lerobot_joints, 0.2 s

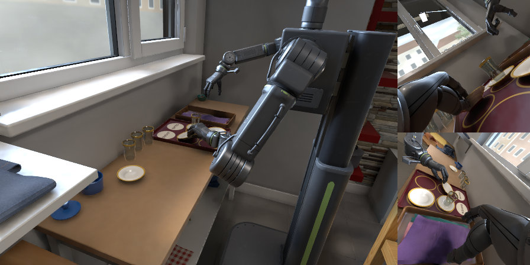R joints 76 85 -93 110 108 -44 -43, 436 -332 151, 0 0 -100, 57 82 0, 70, tips 13 -2 105, 20 80 106, 6 81 105, -8 34 55, -18 33 50. L joints 24 28 -85 103 -68 -54 103, 432 -36 43, 69 -33 -64, -58 27 -77, 0, tips 11 -35 103, 17 -45 105, 2 -45 104, -11 -45 103, -23 -43 92. Torso joints 746. Base. Camera 107 874 514, 28 -86 -43, -94 -34 5
{"right_j1.pos": 76.2, "right_j2.pos": 84.8, "right_j3.pos": -93.4, "right_j4.pos": 109.5, "right_j5.pos": 108.1, "right_j6.pos": -43.7, "right_j7.pos": -42.9, "right_grip.pos": 87, "right_thumb_x.pos": 12.6, "right_thumb_y.pos": -1.9, "right_thumb_z.pos": 104.7, "right_index_x.pos": 20.2, "right_index_y.pos": 80.2, "right_index_z.pos": 105.6, "right_middle_x.pos": 5.7, "right_middle_y.pos": 80.7, "right_middle_z.pos": 105.1, "right_ring_x.pos": -7.9, "right_ring_y.pos": 33.8, "right_ring_z.pos": 55.3, "right_little_x.pos": -17.7, "right_little_y.pos": 32.5, "right_little_z.pos": 49.9, "left_j1.pos": 24.3, "left_j2.pos": 28.5, "left_j3.pos": -84.6, "left_j4.pos": 102.6, "left_j5.pos": -68.0, "left_j6.pos": -53.6, "left_j7.pos": 103.2, "left_grip.pos": 0, "left_thumb_x.pos": 11.4, "left_thumb_y.pos": -34.7, "left_thumb_z.pos": 103.5, "left_index_x.pos": 16.6, "left_index_y.pos": -45.0, "left_index_z.pos": 104.6, "left_middle_x.pos": 1.9, "left_middle_y.pos": -44.7, "left_middle_z.pos": 104.3, "left_ring_x.pos": -11.2, "left_ring_y.pos": -44.9, "left_ring_z.pos": 103.0, "left_little_x.pos": -23.3, "left_little_y.pos": -42.7, "left_little_z.pos": 91.9, "t1.pos": 746.0, "forward.pos": 0.0, "left.pos": 0.0, "turn_left.pos": 0.0}

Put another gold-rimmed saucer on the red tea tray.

{"right_j1.pos": 76.2, "right_j2.pos": 84.9, "right_j3.pos": -93.4, "right_j4.pos": 109.6, "right_j5.pos": 108.1, "right_j6.pos": -43.7, "right_j7.pos": -42.9, "right_grip.pos": 86, "right_thumb_x.pos": 12.7, "right_thumb_y.pos": -1.9, "right_thumb_z.pos": 104.7, "right_index_x.pos": 20.2, "right_index_y.pos": 80.3, "right_index_z.pos": 105.6, "right_middle_x.pos": 5.6, "right_middle_y.pos": 80.1, "right_middle_z.pos": 105.1, "right_ring_x.pos": -7.9, "right_ring_y.pos": 33.8, "right_ring_z.pos": 55.4, "right_little_x.pos": -17.6, "right_little_y.pos": 32.5, "right_little_z.pos": 49.9, "left_j1.pos": 24.5, "left_j2.pos": 28.5, "left_j3.pos": -84.4, "left_j4.pos": 103.5, "left_j5.pos": -64.3, "left_j6.pos": -53.2, "left_j7.pos": 100.2, "left_grip.pos": 0, "left_thumb_x.pos": 10.0, "left_thumb_y.pos": -46.6, "left_thumb_z.pos": 98.5, "left_index_x.pos": 16.6, "left_index_y.pos": -33.0, "left_index_z.pos": 99.1, "left_middle_x.pos": 4.0, "left_middle_y.pos": -40.7, "left_middle_z.pos": 101.8, "left_ring_x.pos": -10.8, "left_ring_y.pos": -43.2, "left_ring_z.pos": 102.6, "left_little_x.pos": -23.3, "left_little_y.pos": -42.6, "left_little_z.pos": 91.9, "t1.pos": 746.0, "forward.pos": 0.0, "left.pos": -0.1, "turn_left.pos": 0.0}
